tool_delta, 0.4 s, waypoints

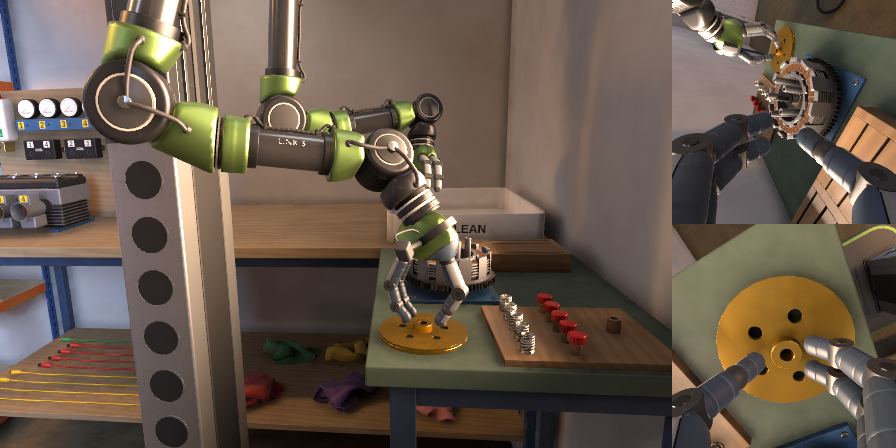R 123 281 683, -2 100 1, -87 -2 48, 32, tips 0 -24 145, 12 25 146, -12 24 147. L 195 151 1030, -2 48 -88, -14 87 48, 20, tips 0 19 146, 12 -18 146, -12 -18 147. Base. Camera 1167, -1 20 98, 100 3 0

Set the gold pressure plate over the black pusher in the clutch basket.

R500499510499500500486t500508500i500494500m500492500 L500500500500500500501t500500500i500500500m500500500
